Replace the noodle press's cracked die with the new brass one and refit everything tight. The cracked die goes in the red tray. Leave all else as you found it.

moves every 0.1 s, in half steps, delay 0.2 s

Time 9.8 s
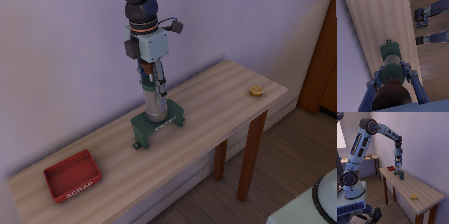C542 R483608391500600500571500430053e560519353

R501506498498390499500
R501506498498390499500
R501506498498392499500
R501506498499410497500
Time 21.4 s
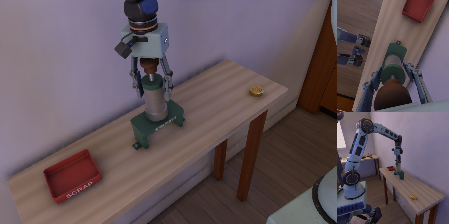C542 R483608390500600500406500534067e554517343

R500502500500500500460
R500500500500500500460
R500500500500500500460
R500500500500500500460
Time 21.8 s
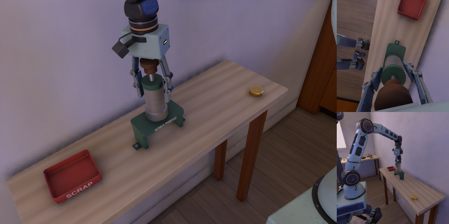C542 R483608390500600500408500539067e554517343

R502500501500500500490
R502500501500500500490
R502500501500500500490
hold
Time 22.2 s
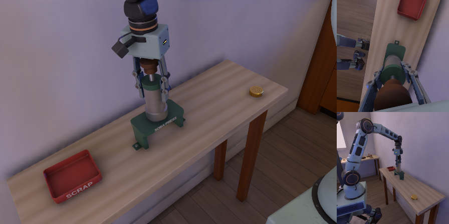C542 R483608390500600500408500539053e554517343

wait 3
R502494501500482500500
R502490501500462500500
R502488501500440500500
R500488500500418500500
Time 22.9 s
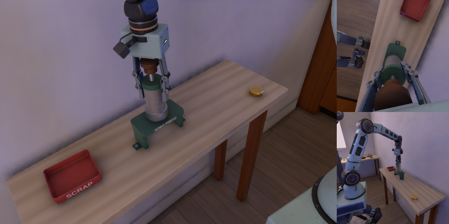C542 R483608390500600500405500530053e555517343

R500490500500406500500
R500490500502400501500
R500490500502398501500
R498490499500398500500e510502517
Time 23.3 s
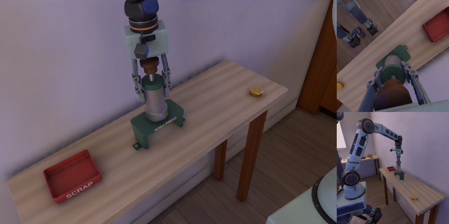C542 R483608390500600499405500468053e556517344

R498490499500398500500
R498490499500398500500
R496490498500398500500
R496492498499396502500
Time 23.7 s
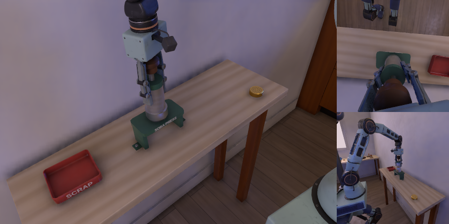C542 R483607391500600500454500411053e558518348

R497492497499398502500
R497492497499398502500
R497492497499398502500
R498492495497398501500
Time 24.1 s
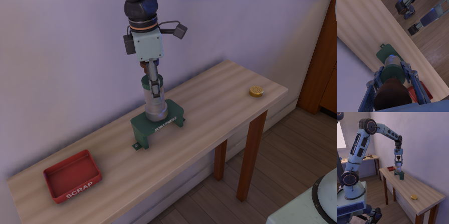C542 R483607391501600500530500405053e559518350

R498492495498396499500
R498492495498398499500
R499494493497396501500
R499494493497398501500
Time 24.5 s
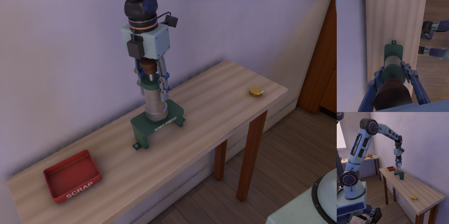C542 R483607391500600501589500453053e561519353

R500494496498398499500
R500494496499402497500e510512528
R500496496499416497500
R500496496499438497500
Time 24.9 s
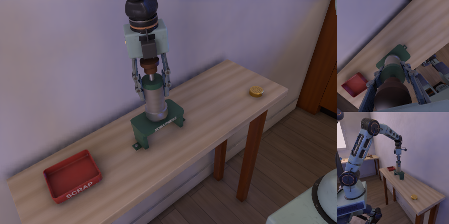C542 R483607391499600501596500529053e563520357

R502498496499466497500
hold
hold
R502478496
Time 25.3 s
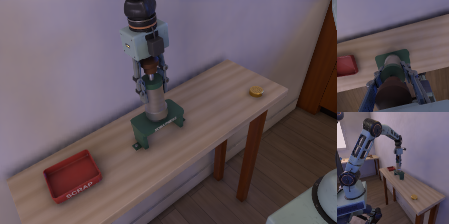C542 R483606391500600501578499563052e565521361

R501460498498502499500
R504458502
R509464510500504500500
R522476529500508500500
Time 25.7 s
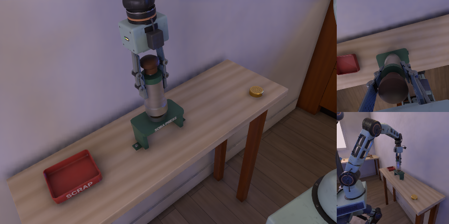C542 R483601390500600500578500563052e565521360

R536486548500510500500
R553502569500514500500
R561510581500518500500
R564522584500518500500
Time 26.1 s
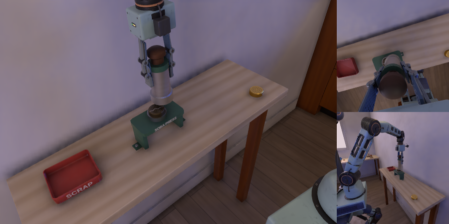C542 R489598398500600500581500558052e567520360

R558534578500516500500
R549550567501516498500
R540562554503516499500
R528576536502516501500
